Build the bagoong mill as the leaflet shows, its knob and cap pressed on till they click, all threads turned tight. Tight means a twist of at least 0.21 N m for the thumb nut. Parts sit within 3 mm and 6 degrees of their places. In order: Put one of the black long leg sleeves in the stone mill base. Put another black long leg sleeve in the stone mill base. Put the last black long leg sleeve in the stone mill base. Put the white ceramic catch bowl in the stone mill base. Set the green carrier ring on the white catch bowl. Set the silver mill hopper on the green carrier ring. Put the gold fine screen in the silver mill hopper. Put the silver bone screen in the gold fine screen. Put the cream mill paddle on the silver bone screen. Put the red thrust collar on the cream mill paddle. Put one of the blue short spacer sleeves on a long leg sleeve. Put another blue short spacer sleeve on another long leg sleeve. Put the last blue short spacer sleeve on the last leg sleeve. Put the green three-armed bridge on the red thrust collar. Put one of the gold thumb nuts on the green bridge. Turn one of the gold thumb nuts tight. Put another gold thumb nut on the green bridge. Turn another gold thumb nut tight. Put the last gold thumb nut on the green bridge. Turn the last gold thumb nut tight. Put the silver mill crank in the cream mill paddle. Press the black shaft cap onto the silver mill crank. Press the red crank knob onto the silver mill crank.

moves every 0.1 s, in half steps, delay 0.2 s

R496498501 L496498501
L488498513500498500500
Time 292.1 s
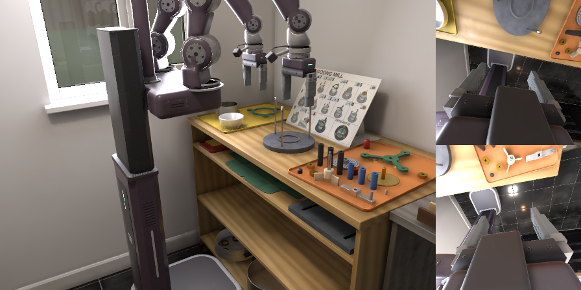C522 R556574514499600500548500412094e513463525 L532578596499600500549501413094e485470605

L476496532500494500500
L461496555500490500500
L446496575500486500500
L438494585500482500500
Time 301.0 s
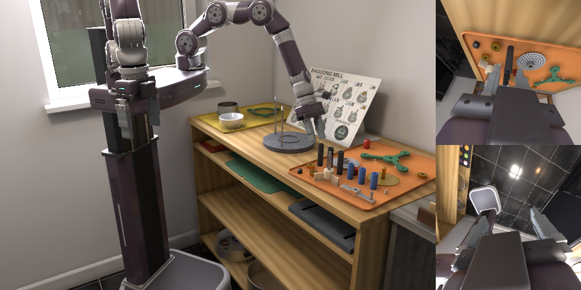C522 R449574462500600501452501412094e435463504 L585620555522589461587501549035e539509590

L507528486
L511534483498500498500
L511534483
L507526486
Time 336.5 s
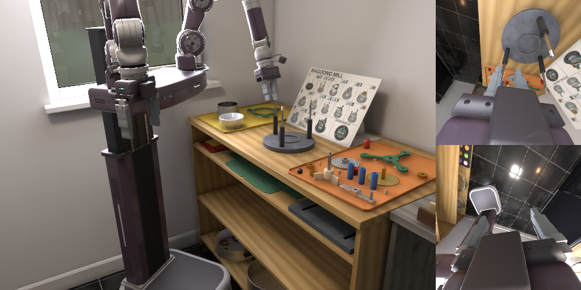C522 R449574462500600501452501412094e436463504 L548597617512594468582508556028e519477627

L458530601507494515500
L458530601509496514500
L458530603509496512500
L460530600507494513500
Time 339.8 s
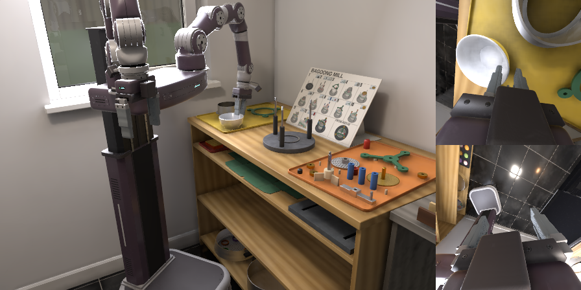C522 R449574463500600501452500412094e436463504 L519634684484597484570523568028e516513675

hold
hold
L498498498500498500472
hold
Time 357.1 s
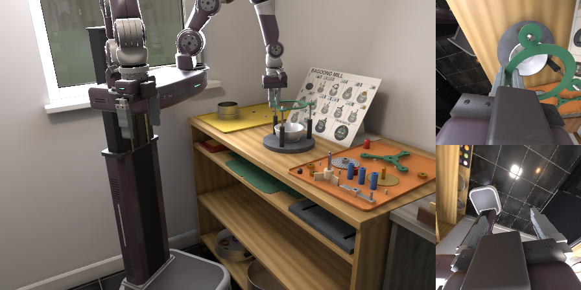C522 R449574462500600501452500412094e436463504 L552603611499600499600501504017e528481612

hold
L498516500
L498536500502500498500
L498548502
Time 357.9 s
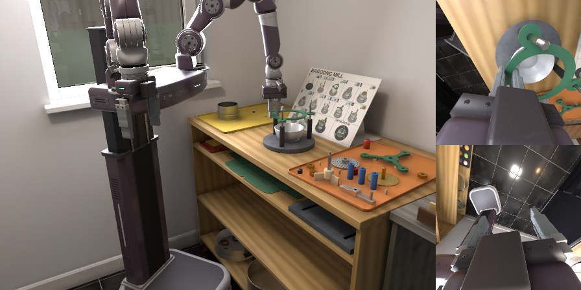C522 R449574462500600501452500412094e436463504 L553616610499600500600501504017e535491611

L498514500
hold
hold
hold
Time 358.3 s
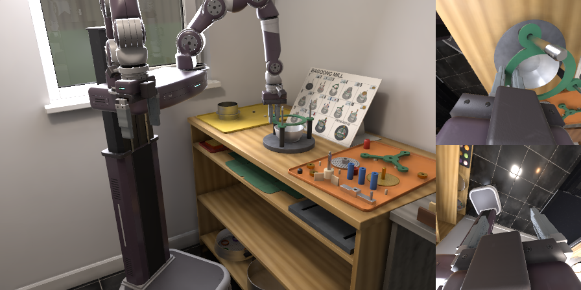C522 R449574462500600501452500412094e435463504 L552619610499600500600501504017e537495611

L498500500500500500510
hold
hold
hold
hold
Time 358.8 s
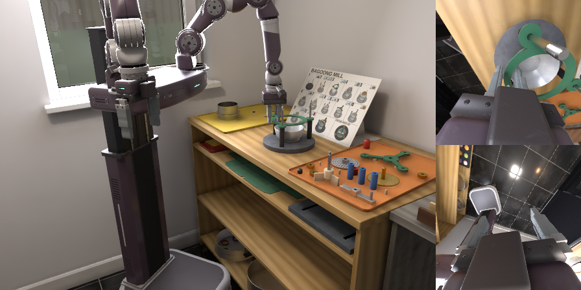C522 R449574462500600501452500412094e436463504 L552620610499600500600501504027e537495611

hold
L498476502500502500500
L498450502
L497424503500504500500
L495410507500506500500
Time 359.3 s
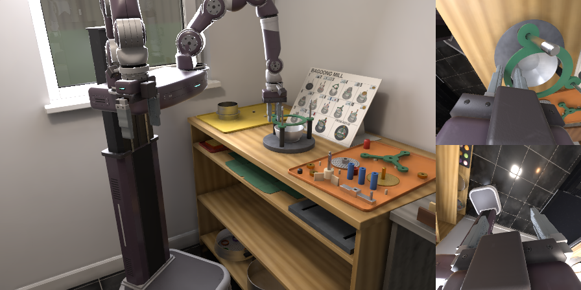C522 R449574462500600501452500412094e436463504 L552612611499600500600501503027e534490611

L491406524500508500500
L483412545500512502494
L474442569500514502500
L466478591500516502500
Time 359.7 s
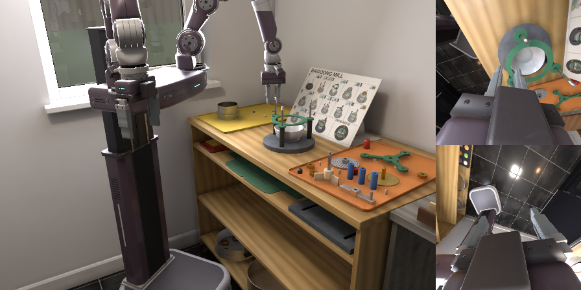C522 R449574462500600501452501412094e436463504 L551595616500600500600500496021e521475615

L464506600500516502500
L463524598500514502500
L463532598502514500500
L461532598502514500500
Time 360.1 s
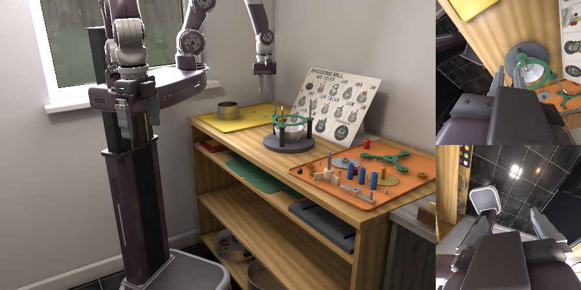C522 R449574462500600501452501412094e436463504 L543594636499600499599501485021e517473628

L461532598502514502500
L461534598502514502500
L461534596502514500500
L461534596502514500500
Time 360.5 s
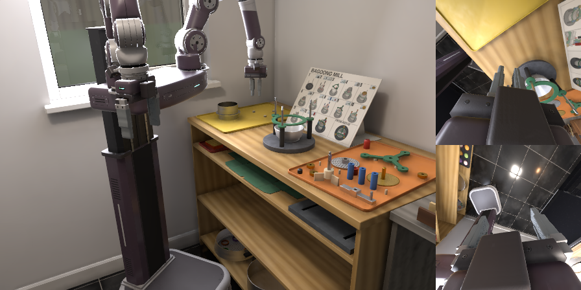C522 R449574462500600501452501412094e436463504 L536601657499600499597501474021e516479644

L461534598502514502500
L461534596502514502500
L461534596502514500500
L461534596502514500500
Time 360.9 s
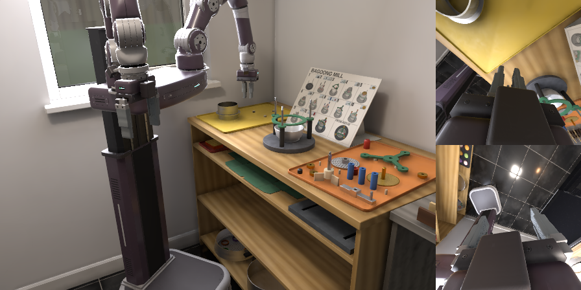C522 R449574462500600501452501412094e436463504 L527610680499600499593500463021e512487659

L463534594502514502500
L464532591502514502500
L468528578502512500500
L472522563502510500500
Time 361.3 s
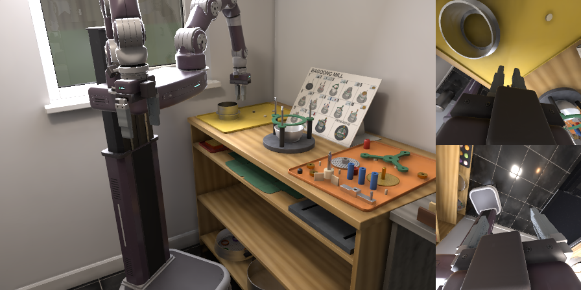C522 R449574463500600501452501412094e436463504 L519617701499600499588500453021e506497673

L480514543502506502500
L489508525502504502500
L494504511
hold
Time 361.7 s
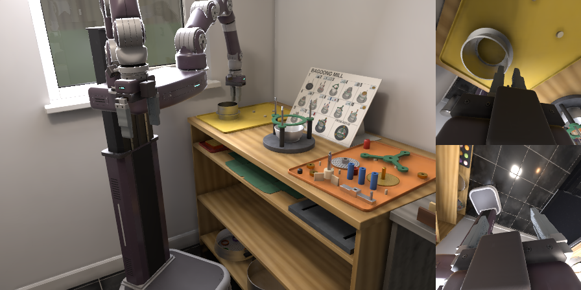C522 R449574463500600501452500412094e436463504 L516620709499600499586500449021e502502678

hold
hold
L500498498
hold
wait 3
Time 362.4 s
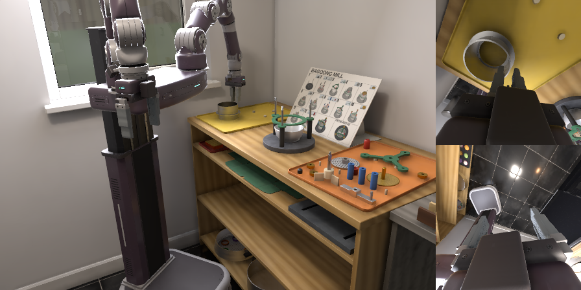C522 R449574463500600501452500412094e436463504 L516620709499600500586501449021e502503678

L501498496
hold
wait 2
L501516496
L503534495500500498500
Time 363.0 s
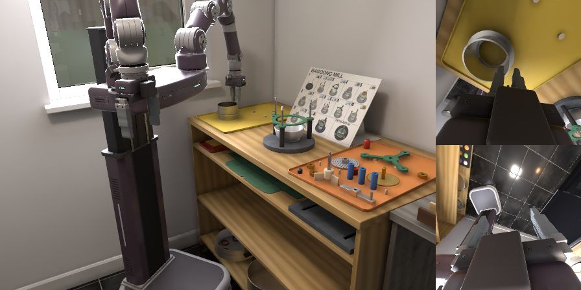C522 R449574463500600501452500412094e436463504 L516620709499600500586501449021e503503678

L503540497
L502538498
L502530498
L500518498
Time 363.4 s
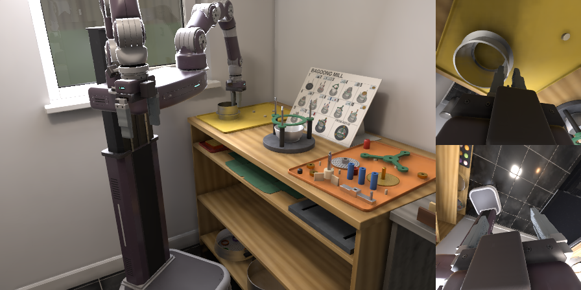C522 R449574463500600501452500412094e436463504 L517629709500600499586500449021e504510680

hold
L500500498
L500498498500500500479
hold
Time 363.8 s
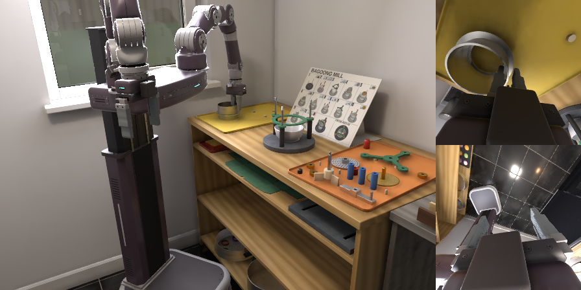C522 R449574463500600501452500412094e436463504 L517631708500600499586500449021e504512681

hold
hold
hold
hold
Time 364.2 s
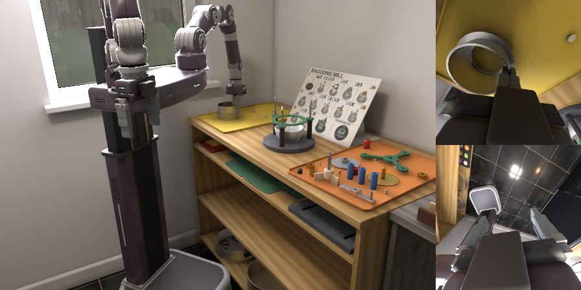C522 R449574463500600501452500412094e436463504 L517631708500600499586500449005e504512681

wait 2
L500476498
L500452498
L501424496
L506404489
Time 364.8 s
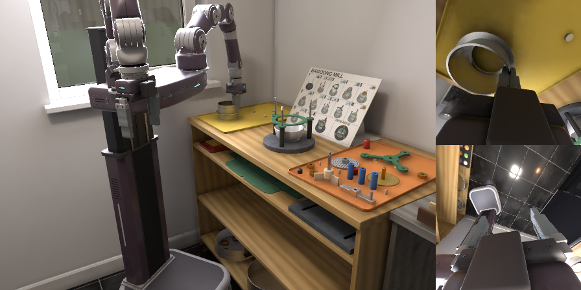C522 R449574463500600500452500412094e436463504 L517627708500600499586499449005e504508680

L515400472
L525408456
L540426438500498500500
L547444425
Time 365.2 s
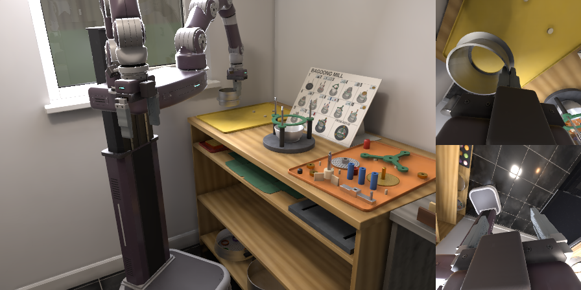C522 R449574463500600501452500412094e436463504 L520607703500600500586500449005e503491670

L552456415
L553462413
L553466411
L553466411498498500500
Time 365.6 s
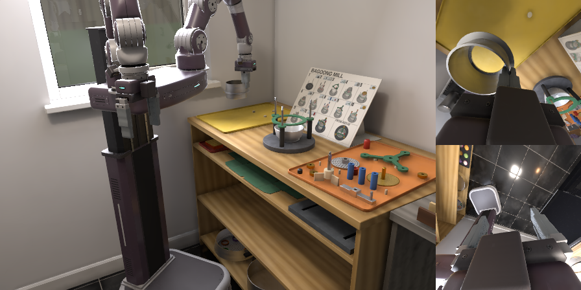C522 R449574463500600501452500412094e436463504 L531597685500600500587500450005e508481657

L553464411
L553464411
L553466411
L553466411
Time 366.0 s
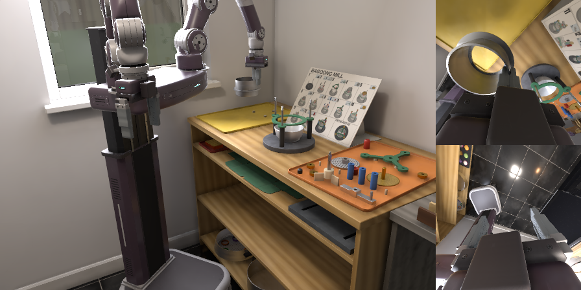C522 R449574462500600501452500412094e436463504 L543590666499600499587500451005e512475643

L553464411500500498500
L553464411
L553466413498498500500
L553466413
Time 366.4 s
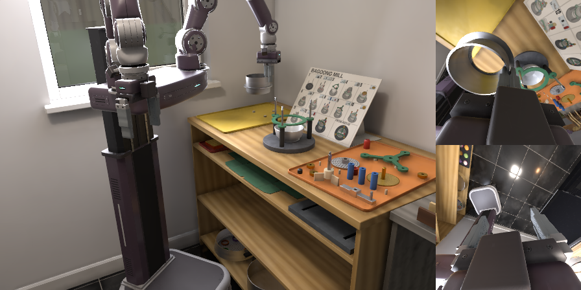C522 R449574462500600501452500412094e436463504 L556582644500600500588500452005e515471631

L553466411
L553466411
L553472413500500498500
L553482411
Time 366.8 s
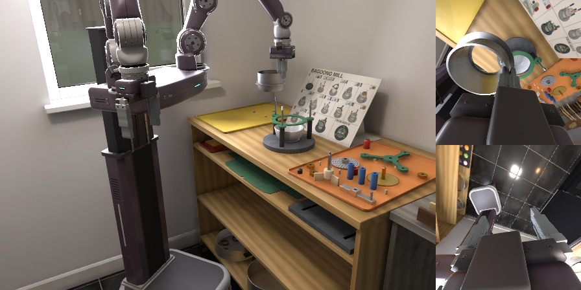C522 R449574462500600501452500412094e436463504 L567576627499600499588500452005e517471620

L550510416
L545538423498498500500
L532566446
L518584470
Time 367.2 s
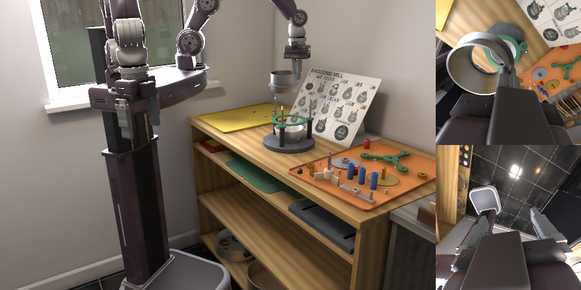C522 R449574462500600501452500412094e436463504 L579580608500600499588500453005e525476612

L507582486500500498500
L499568496
L496548499
L496526501
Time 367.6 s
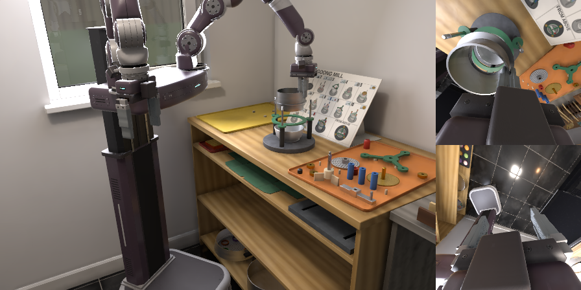C522 R449574462500600501452500412094e435463504 L581596605500600499588499453005e534487609

L498508500
L498500500
hold
hold
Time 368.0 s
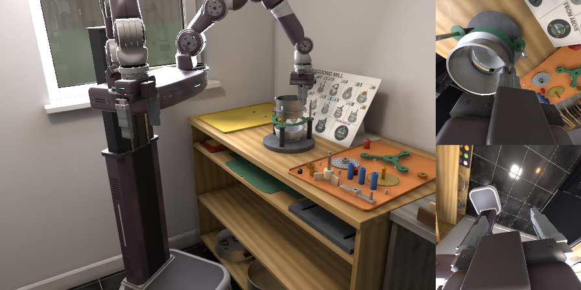C522 R449574462500600501452500412094e435463504 L580600605501600499588499453005e535490609

hold
hold
L497496503500500502500
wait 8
L497510503
L497522503502500502500
